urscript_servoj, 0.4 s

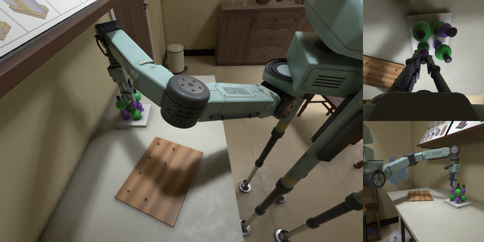R joints -48 109 84 85 72 98 131, 777 33 152, 0 0 -100, 17 -98 0, 14. Torso joints 600. Base. Camera 392 511 583, 22 -65 -72, -96 -28 -4
servoj([-0.8404, 1.9000, 1.4591, 1.4753, 1.2491, 1.7052, 2.2919])
rq_move(226)
set_torso([0.600])
set_base([0.000, 0.000, 0.0000])

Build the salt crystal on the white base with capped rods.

servoj([-0.8381, 1.9007, 1.4585, 1.4710, 1.2486, 1.7076, 2.2934])
rq_move(158)
set_base([0.000, 0.000, 0.0002])
